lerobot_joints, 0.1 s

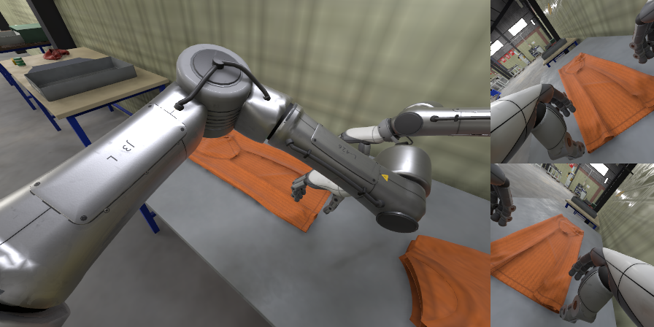R joints 90 83 -103 110 110 -27 -17, 635 -330 921, 4 4 -100, 65 76 5, 59, tips 12 13 134, 25 88 135, 6 89 135, -12 89 132. L joints 110 -2 -91 95 90 -104 166, 474 -192 921, 4 4 -100, -65 -76 -6, 59, tips 12 -13 134, 25 -89 135, 7 -89 135, -11 -89 131. Torso joints 658. Base. Head 0 42. Camera 138 -4 1363, 74 0 -67, 0 -100 0
{"right_j1.pos": 90.4, "right_j2.pos": 82.6, "right_j3.pos": -102.7, "right_j4.pos": 110.3, "right_j5.pos": 110.4, "right_j6.pos": -27.2, "right_j7.pos": -16.9, "right_grip.pos": 57, "right_thumb_x.pos": 12.4, "right_thumb_y.pos": 13.3, "right_thumb_z.pos": 134.4, "right_index_x.pos": 24.5, "right_index_y.pos": 88.5, "right_index_z.pos": 135.4, "right_middle_x.pos": 6.4, "right_middle_y.pos": 88.6, "right_middle_z.pos": 135.3, "right_ring_x.pos": -11.6, "right_ring_y.pos": 89.2, "right_ring_z.pos": 131.6, "left_j1.pos": 109.6, "left_j2.pos": -1.6, "left_j3.pos": -90.8, "left_j4.pos": 95.4, "left_j5.pos": 90.2, "left_j6.pos": -104.5, "left_j7.pos": 165.6, "left_grip.pos": 57, "left_thumb_x.pos": 12.5, "left_thumb_y.pos": -13.4, "left_thumb_z.pos": 134.1, "left_index_x.pos": 24.7, "left_index_y.pos": -88.7, "left_index_z.pos": 135.2, "left_middle_x.pos": 6.5, "left_middle_y.pos": -88.7, "left_middle_z.pos": 135.3, "left_ring_x.pos": -11.4, "left_ring_y.pos": -89.4, "left_ring_z.pos": 131.3, "t1.pos": 658.3, "forward.pos": 0.0, "left.pos": 0.0, "turn_left.pos": 0.0, "pan.pos": 0.0, "tilt.pos": 42.1}

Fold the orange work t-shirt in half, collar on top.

{"right_j1.pos": 88.1, "right_j2.pos": 80.5, "right_j3.pos": -103.9, "right_j4.pos": 109.7, "right_j5.pos": 107.4, "right_j6.pos": -23.8, "right_j7.pos": -15.3, "right_grip.pos": 57, "right_thumb_x.pos": 12.7, "right_thumb_y.pos": 13.1, "right_thumb_z.pos": 134.4, "right_index_x.pos": 24.5, "right_index_y.pos": 87.8, "right_index_z.pos": 135.4, "right_middle_x.pos": 6.3, "right_middle_y.pos": 89.1, "right_middle_z.pos": 135.3, "right_ring_x.pos": -11.5, "right_ring_y.pos": 88.8, "right_ring_z.pos": 131.6, "left_j1.pos": 107.3, "left_j2.pos": -2.4, "left_j3.pos": -93.3, "left_j4.pos": 95.2, "left_j5.pos": 88.1, "left_j6.pos": -102.9, "left_j7.pos": 166.3, "left_grip.pos": 57, "left_thumb_x.pos": 12.2, "left_thumb_y.pos": -13.2, "left_thumb_z.pos": 134.0, "left_index_x.pos": 24.7, "left_index_y.pos": -88.9, "left_index_z.pos": 135.2, "left_middle_x.pos": 6.5, "left_middle_y.pos": -88.8, "left_middle_z.pos": 135.2, "left_ring_x.pos": -11.4, "left_ring_y.pos": -89.5, "left_ring_z.pos": 131.3, "t1.pos": 658.3, "forward.pos": 0.0, "left.pos": -0.1, "turn_left.pos": 0.0, "pan.pos": 0.0, "tilt.pos": 42.1}
